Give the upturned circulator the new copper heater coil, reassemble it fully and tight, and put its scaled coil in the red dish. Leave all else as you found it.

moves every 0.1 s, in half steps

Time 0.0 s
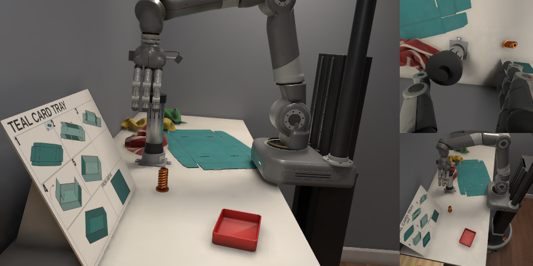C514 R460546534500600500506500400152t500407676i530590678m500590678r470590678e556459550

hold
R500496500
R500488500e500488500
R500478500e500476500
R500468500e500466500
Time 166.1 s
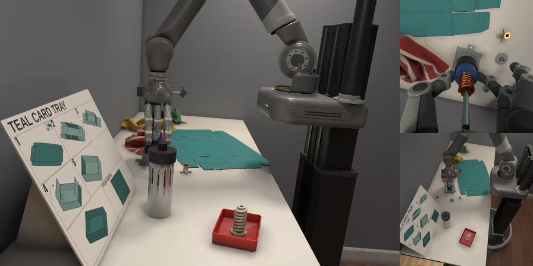C514 R465574544500600500513500401043t500465675i530601673m500532678r470601674e523427563

R502500499500604500500
R501500497500604500500i500496503r500498501
R501500497498604501500i500496502r500499500
R501500497498604501500
R501500497500604500500
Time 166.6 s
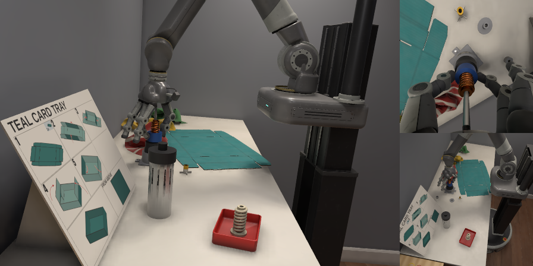C514 R465574544500600500423500437044t500465675i530595676m500532678r470598675e524426554

R499500498500604500500r500497501
R499500498500604500500
R499500498498604501500
R499500498498604501500
R499500498500604500500
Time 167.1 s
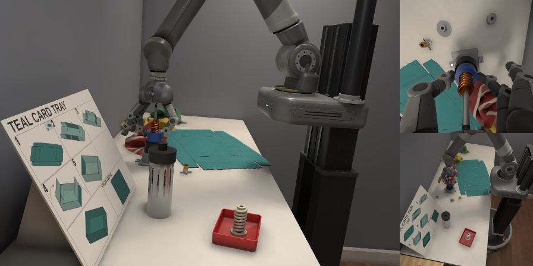C514 R465574545500600500406500533043t500465676i530595676m500532678r470595676e524426545

R499500498500602500500
R499500498501604502500
R499502498501604502500
R499502498500604500500
R499500498500604500500
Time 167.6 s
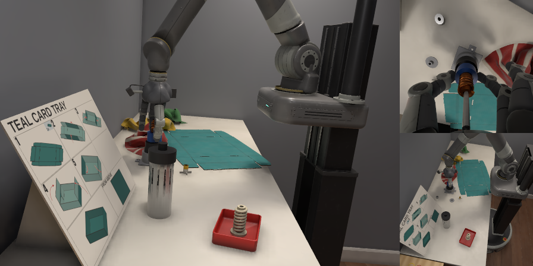C514 R466574544500600500478500598043t500465675i530595676m500532678r470595676e525427535

R498502501500602500500
R500502500500604500500
R500502500500604500500
R500502500500604500500
R500502500502604499500
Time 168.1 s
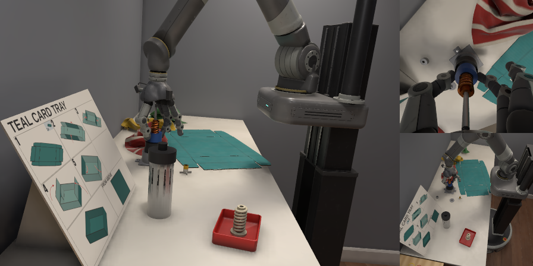C514 R466575544500600499564501577043t500465676i530595676m500532678r470595676e526430523

R500502500502604499500
R500502500500600500500
R501502502500580500500
R501500502500560500500
R501500502500552500500
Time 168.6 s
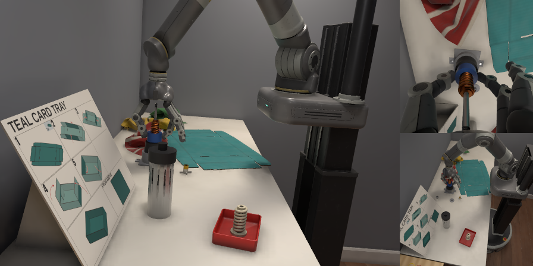C514 R465575544500600499600500499043t500465676i530595676m500532678r470595676e526435511

R500500500500550500500
R500500500502552499500
R500500500502550499500
R500500500500530500500
R502500504
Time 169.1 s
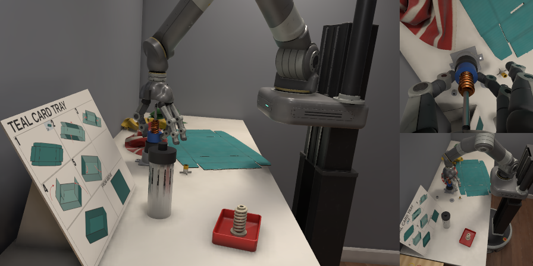C514 R465575544500600500593500463042t500466675i530595676m500531678r470595676e527439504

hold
hold
R500500500500500500500
hold
hold
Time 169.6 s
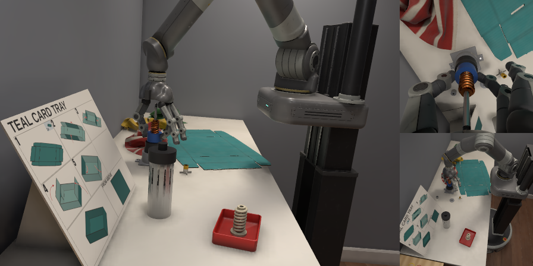C514 R465575544501600500594499465042t500466675i530595676m500531678r470595676e527439505

hold
R502500504501506502500t500513497m500481495
R502500504501508502500t500502499m500497499
R502500504500508500500t500499500m500501500
R502498504t500498500m500502500
R502486504t500497500m500503500
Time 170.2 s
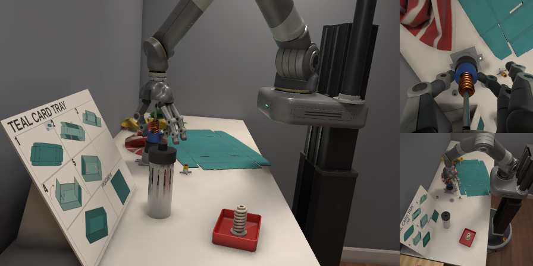C514 R465575544500600500593500462046t500464676i530595676m500533678r470595676e527439504

R503466501t500494500i500505497m500506500r500505497
R500438500t500493500i500516491m500507500r500516491
R500418500t500495500i500517491m500505500r500520488
R500404500t500498500i500521487m500502500r500519488
R500398500500500500500i500516489r500515489
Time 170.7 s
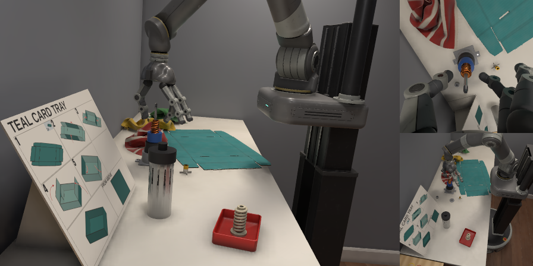C514 R466559544500600500592500461059t500458676i530610668m500540678r470611667e538430507

R502402499500494500500i500511491r500509493
R506414499501484497500i500506495r500507495
R513438498501460497500
R521464496502434499500t500504500i500502498m500496500
R530484496500414500500t500512500m500488500
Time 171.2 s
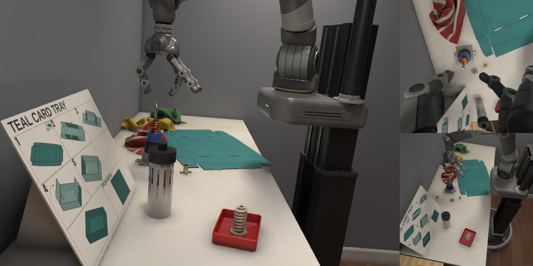C514 R468537544499600500599501483059t500458676i530625657m500540678r470625657e551419517

R533498495499400498500
R535504494501396497500t500512500m500488500
R532504493502396499500t500501500m500499500
R531502491500396500500t500506499i500497502m500491498r500499501
R531502491500396500500t500503500i500501500m500497500r500500499
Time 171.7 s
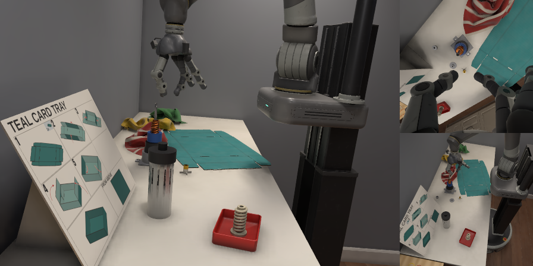C514 R478537542500600500561500579035t500469676i530624657m500527678r470625657e560412534

R527504491500396500500t500505500m500496500
R526504489499396498500t500504500i500502499m500498501
R523504488501396497500t500505499i500498502m500493498r500502498
R521504487500396500500t500512496i500493506m500481493r500500499
R518504487500396500500t500503499i500499501m500495499r500504496
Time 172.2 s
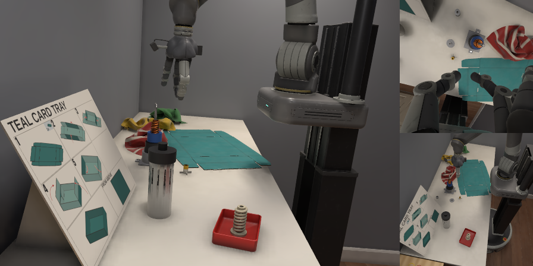C514 R484538539500600500474500597021t500475675i530624657m500520677r470620661e564410543

R516504487500396500500t500508498i500496503m500490497r500502498
R511504486500398500500t500495502i500503497m500511504r500509492
R508504485502400499500
R505504484501400497500
R502506481499400498500r500504496
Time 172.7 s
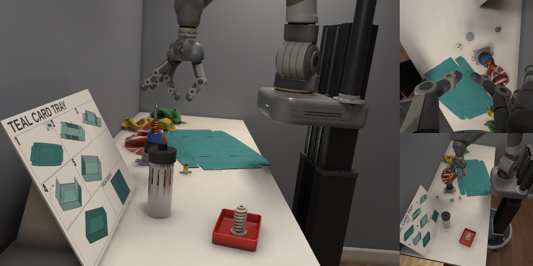C514 R488539535500600500402500520020t500477675i530624657m500520677r470623658e565409545

R499514480500402500500
R499526480500404500500
R495540482500406500500r500504497e471510465
R493554481500408500500
R491560478500410500500r500503497
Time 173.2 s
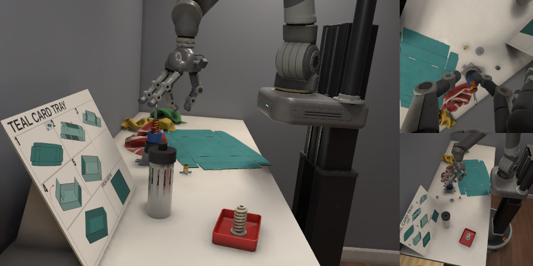C514 R487548529500600500426500433023t500476675i530624657m500522678r470624657e559412537

R489564479500410500500
R487564479498408501500
R485566479498404501500
R483570475498402501500
R480572474498398501500
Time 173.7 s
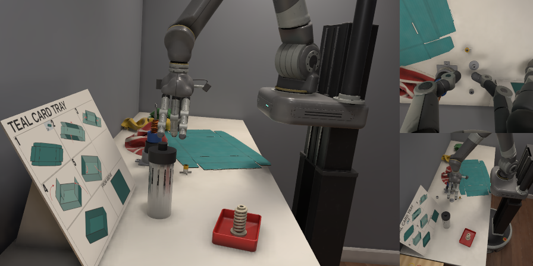C514 R483567523501600500508500400023t500476675i530624657m500522678r470625656e542419530

R479572472499396503500
R479570472499400503500e434540493
R480564474498408501500e437540496
R486548480498430501500
R490530489498456501500
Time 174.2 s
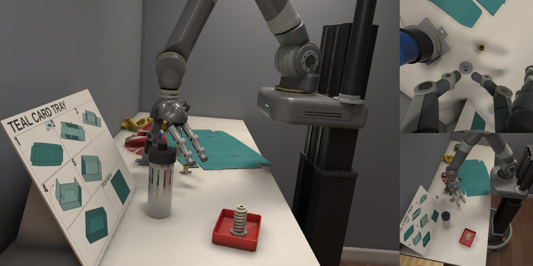C514 R478584516501600500580500439023t500476675i530624657m500522678r470625656e524429528

R496514496499478503500
hold
hold
hold
hold
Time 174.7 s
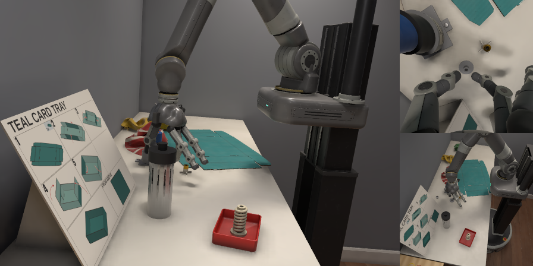C514 R477587515499600500588501452023t500476675i530624657m500522678r470625656e522431529

hold
hold
R500508500
R500520500
R500532500
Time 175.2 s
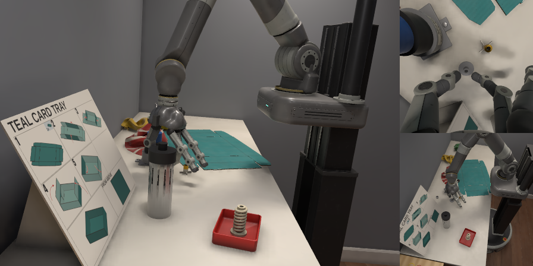C514 R477589515499600500588501452023t500476675i530624657m500522678r470625656e521432528

R500536500
R500528500
R501516502t500503500m500497500
Rt500504500m500496500
hold
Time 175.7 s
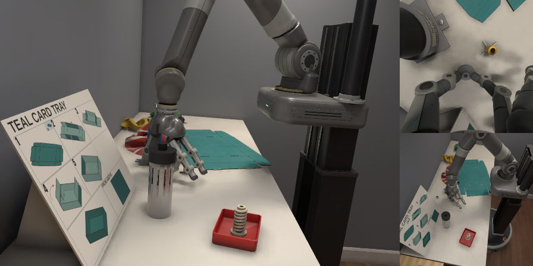C514 R477595515499600500588501452018t500478675i530624657m500519677r470625656e516436527

R500502500500502500500t500504501m500496501
Rt500504501
Rt500499500m500496500
Rm500495500
Rm500495500
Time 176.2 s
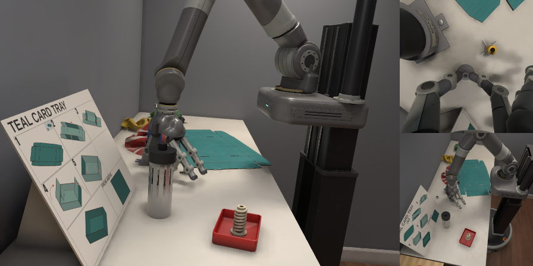C514 R477595515499600500587500451013t500478676i530624657m500514678r470625656e516436527

Rt500503499m500499500r500499501
Rt500507498i500497503m500497498r500496503
Rt500511497i500493506m500492496r500493506
Rt500511496i500493506m500489495r500493506
Ri500492506r500492506
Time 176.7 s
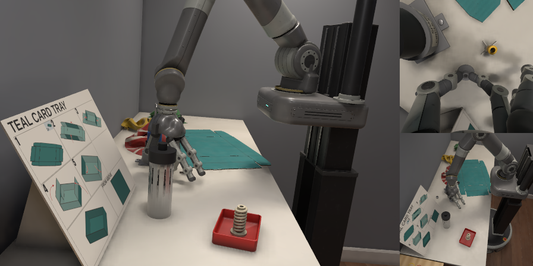C514 R477595515499600500587501451011t500480676i530618662m500514677r470619662e516436527

Rt500509497i500492506r500492506
Ri500492506r500492506
Ri500492505r500492505
R500498500i500492505r500492505
R500488500i500492505r500492505
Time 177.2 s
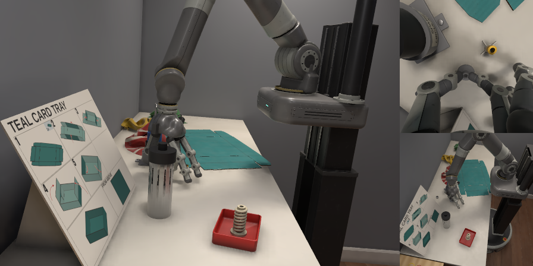C514 R477595515499600500587501451010t500481676i530606670m500514677r470607670e517436527

R499472503i500492505r500492505
R498446505i500492504r500492504
R496424509
R494412514r500496502
R494408519501500497500i500496501r500496502e562454525
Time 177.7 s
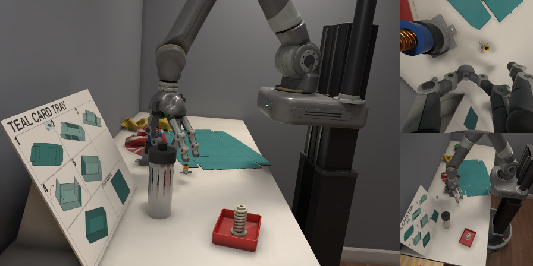C514 R476576517499600500587501451010t500481676i530597675m500514677r470597675e527426533

R492404520
R490404521
R489406523
R488408526
R487412531
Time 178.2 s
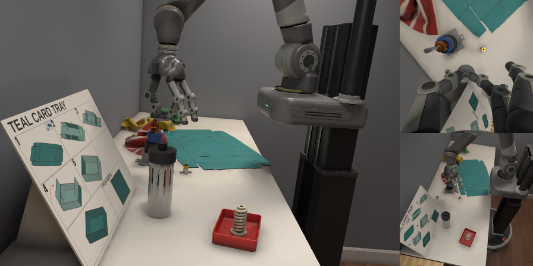C514 R474550524500600500587500451010t500481676i530594676m500514677r470595677e544416541

R484420539
R477440556
R472462568
R472488568500498500500
R476508559
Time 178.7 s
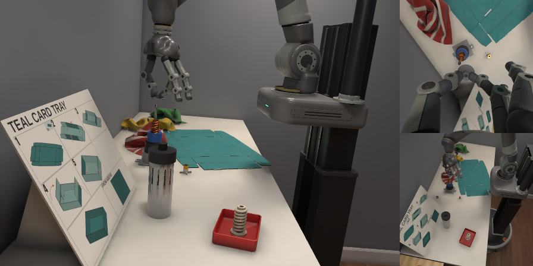C514 R467539540500600499588500452010t500481676i530594676m500514677r470595677e549413547

R484516539
R491516518
R498508505
hold
hold
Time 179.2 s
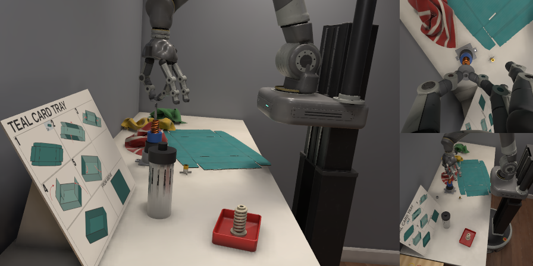C514 R466541544500600500588500452010t500481676i530594676m500514677r470595677e546414547

hold
R499502498
R499502498504500503500
R501504497505500506500
R501506497
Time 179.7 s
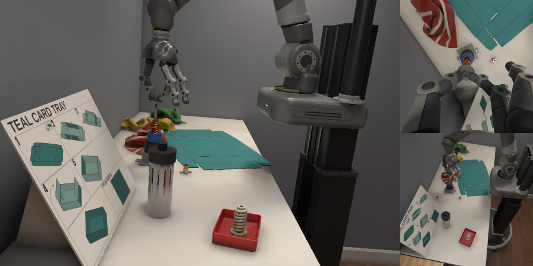C514 R466542544497600502588504452010t500481676i530594676m500514677r470595677e547414547

R500508500
R500510500
R500510500
R500508500
R500508500
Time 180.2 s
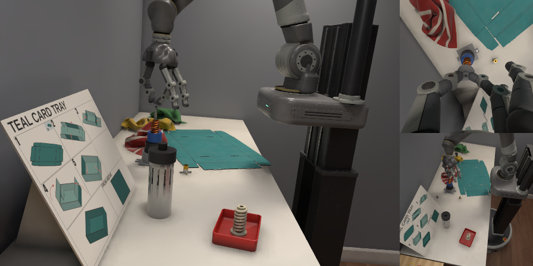C514 R466544544497600502588504452010t500481676i530594676m500514677r470595677e546414547

R500510500
R500510500
R500510500
R500508500
R500500500
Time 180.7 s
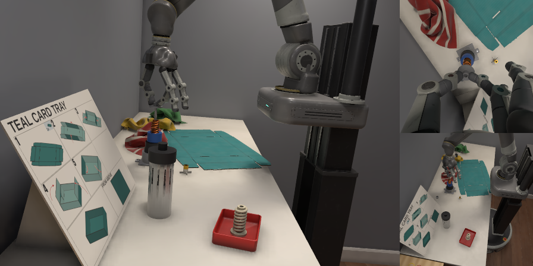C514 R466546544497600502587504452010t500481676i530594676m500514677r470595677e544415546

hold
R500500500
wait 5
R503500501
R503502501
R501504502
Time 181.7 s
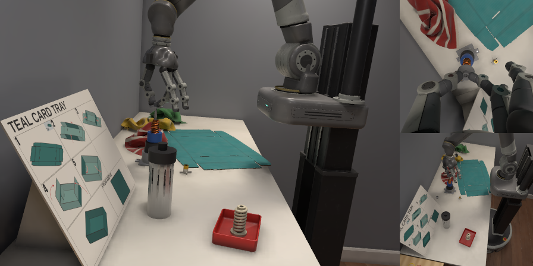C514 R466546544497600502588504452010t500481676i530594676m500514677r470595677e545415546

R500504500
hold
hold
hold
R500506500
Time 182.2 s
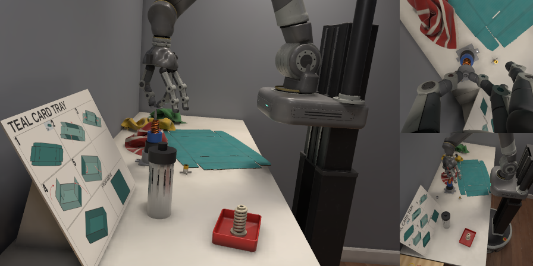C514 R466547544497600502588504452010t500481676i530594676m500514677r470595677e544415546

R500516500
R500526500
R500534500
R500536500
R500530500
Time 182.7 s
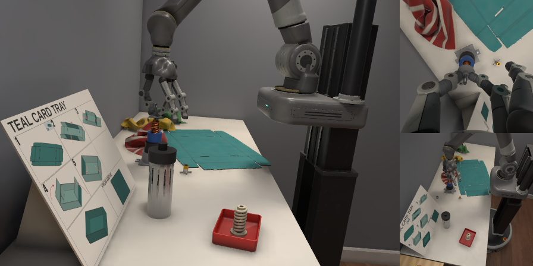C514 R466555544497600502588504452010t500481676i530594676m500514677r470595677e539417546

R500518500
R500508500
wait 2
Rt500506498m500492497
Rt500502499m500497499
R500502500502502499500t500499500m500501500
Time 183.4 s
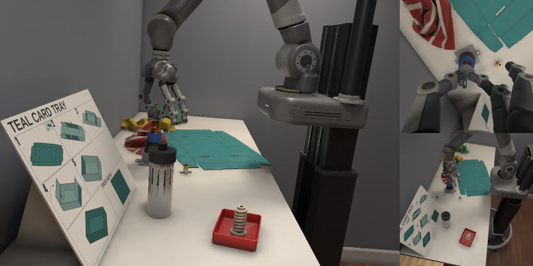C514 R466557544497600502587504451011t500480676i530594676m500514677r470595677e538418546

Rt500498500m500502500
Rt500497500m500503500
R500498500t500499500m500501500
R500484500t500495500i500506498m500507501r500506497
R500466500t500497500i500518491m500507501r500517491
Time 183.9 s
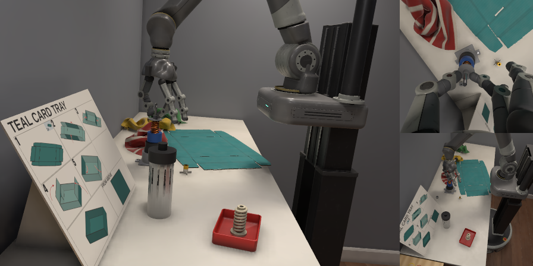C514 R466555544497600503587504451019t500477676i530597675m500519677r470597675e538418545

R500438500t500497500i500520489r500520488
R504418498i500518488r500519487
R518424487i500514489r500514490
R535446476499500498500i500510492r500510492
R556480460498500496500i500507494r500506495
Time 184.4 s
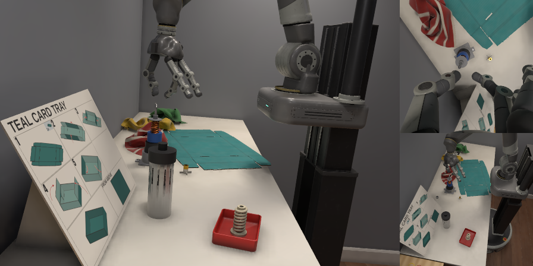C514 R471537540497600502587504451025t500475676i530622659m500523678r470622659e552412547

R571510449r500502498
R571538446498500496500
R563560452i500501499
R547580465r500505496
R535592476497498499500
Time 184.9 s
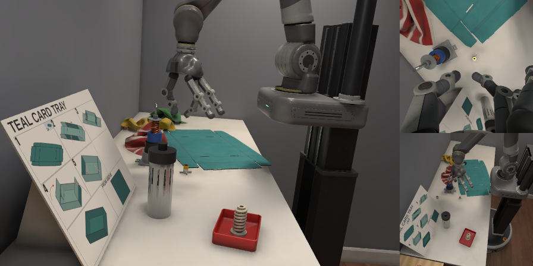C514 R487550528499600502587502451025t500475676i530624657m500523678r470622660e555411545

R527600482r500503497
R521602485497500499500
R518600487e422536465
R515592490
R513568494
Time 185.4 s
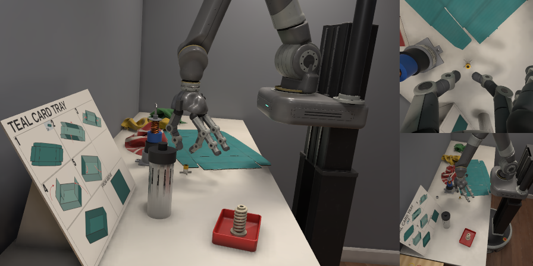C514 R494580524500600501587500451025t500475676i530624657m500523678r470625657e535420536

R507542496
R504520498
hold
hold
hold
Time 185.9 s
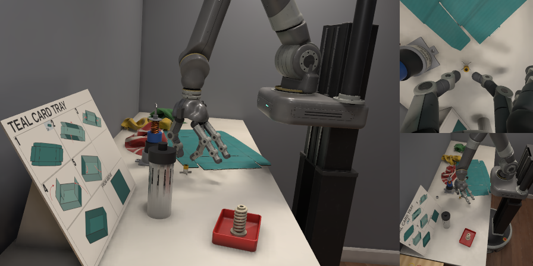C514 R494584523500600500587500451025t500475676i530624657m500523678r470625657e531423535

hold
hold
hold
R500510500
R500522500
R500536500
